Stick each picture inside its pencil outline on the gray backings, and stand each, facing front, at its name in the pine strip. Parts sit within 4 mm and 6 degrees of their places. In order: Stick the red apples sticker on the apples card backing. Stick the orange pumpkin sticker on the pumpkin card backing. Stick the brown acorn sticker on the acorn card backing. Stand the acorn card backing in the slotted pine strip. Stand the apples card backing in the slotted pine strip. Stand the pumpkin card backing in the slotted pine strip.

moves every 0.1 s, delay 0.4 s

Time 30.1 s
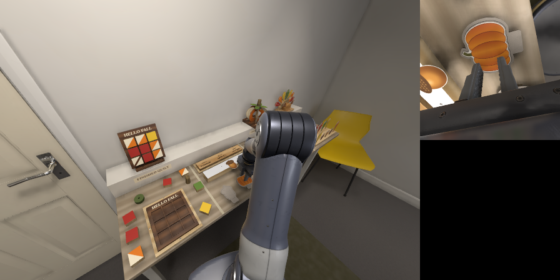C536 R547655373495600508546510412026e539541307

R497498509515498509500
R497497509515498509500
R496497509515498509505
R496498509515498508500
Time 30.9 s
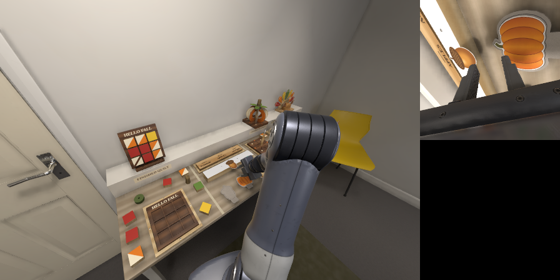C536 R544652381469581549540558429039e544539303

R497497509515498508500
R498499505510499505500
R499500501503500502503
hold
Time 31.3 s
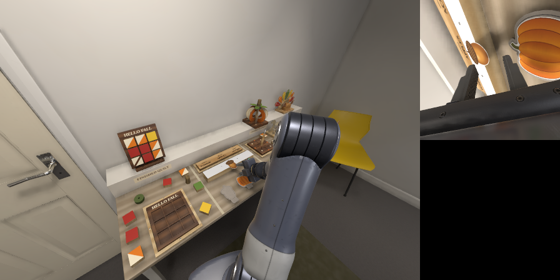C536 R542651386458564565534577446042e549542307

hold
R500501500
hold
hold
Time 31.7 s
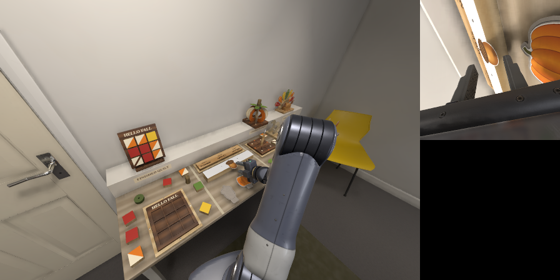C536 R541650388452550572527587458045e553546311

R496505505501499500500
R493509511
R492510513
R492509512500500500494
R493508509
R495505507500500500483
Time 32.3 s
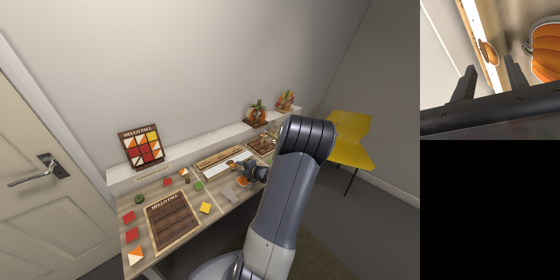C536 R540650389452550572528587458045e553546312

R497504504
R498503502
hold
hold
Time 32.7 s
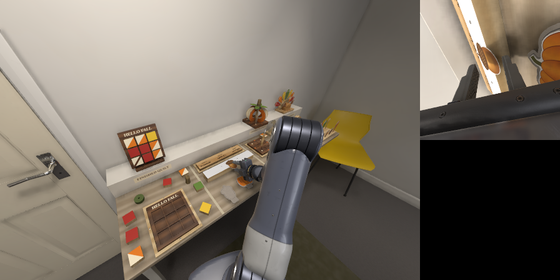C536 R537654394452550572528587459039e552550318

R499500502501500500473
hold
hold
hold
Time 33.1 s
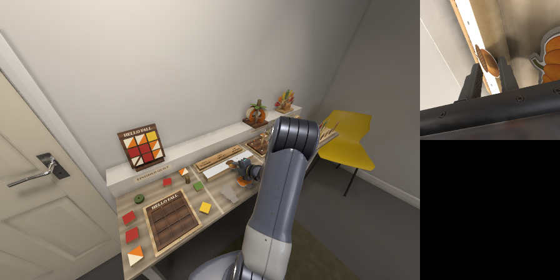C536 R536655395452550572528587458027e552550319

hold
hold
R500500499
R500488498
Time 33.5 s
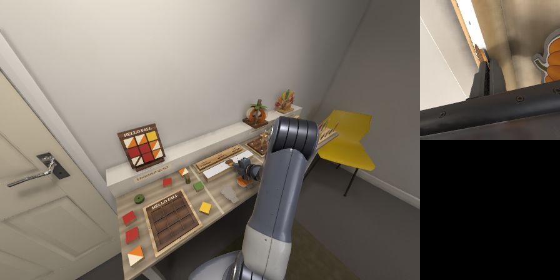C536 R536655396452550572528587459002e552551319

R500474495
R502474481
R504483465
R501492457499500500500
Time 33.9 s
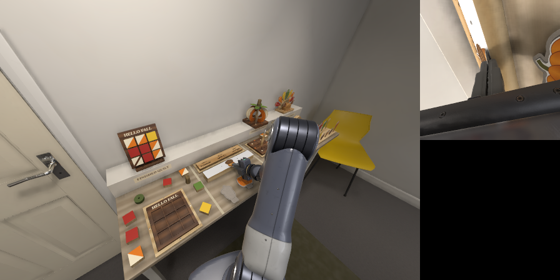C536 R536655396452549572527587459000e552550319

R497496453497500498500
R487497454493500496500
R477497456490500493500
R471499460488499492500
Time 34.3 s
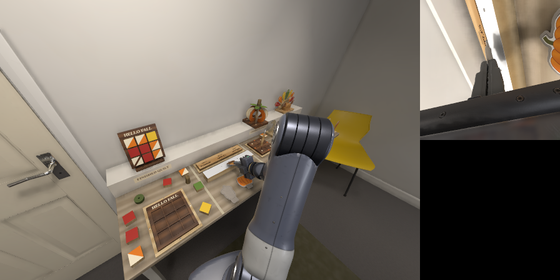C536 R537645388452550572528587459000e549543308

R473503463487499492500
R485514472491500494500
R497525483495500497500
R502525491492500496500
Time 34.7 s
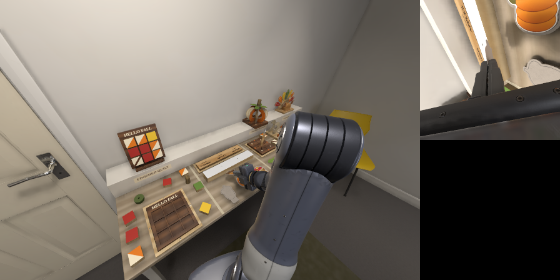C536 R532643369456559568533581451000e542535291

R502517495486500492500
R501510497484500490500
R502507498484500489500
R502507498484500489500
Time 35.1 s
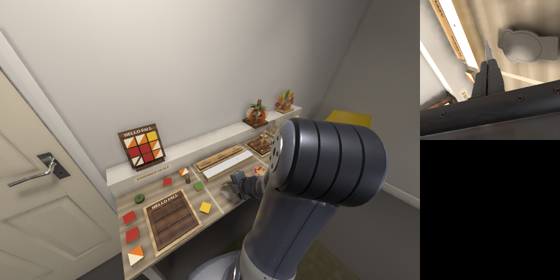C536 R525648356461571559540570441000e536533284

R502508498485500490500
R502506498490500494500
R502503499
hold
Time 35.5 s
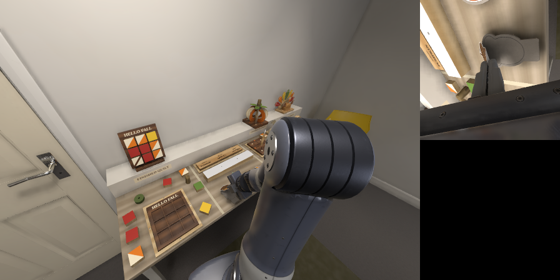C536 R525653355472587541548550428000e534533284

hold
hold
hold
hold
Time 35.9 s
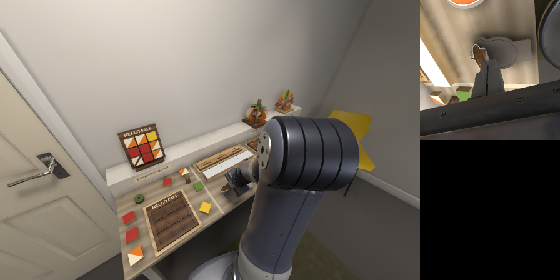C536 R526654354481594528552534422000e533533286

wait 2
R502500499497501497500
R503499498494502494500
R502502498491501493500
R501506499490500493500
R501509499488500492500
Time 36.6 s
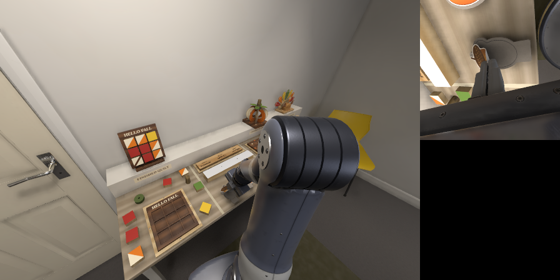C536 R526654354481594528552534422000e533533286

R501510499488500492500
R501511499489500493500
R501510499491500494500
R501507500493500496500
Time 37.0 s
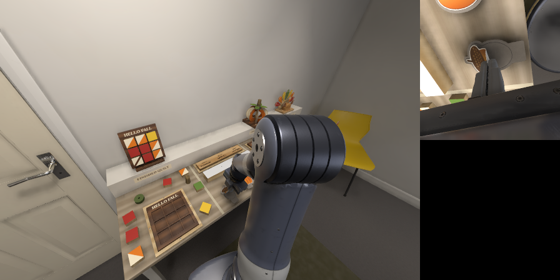C536 R527655353492599515554517418000e532534289

R500505500496500498513
hold
hold
R500501499
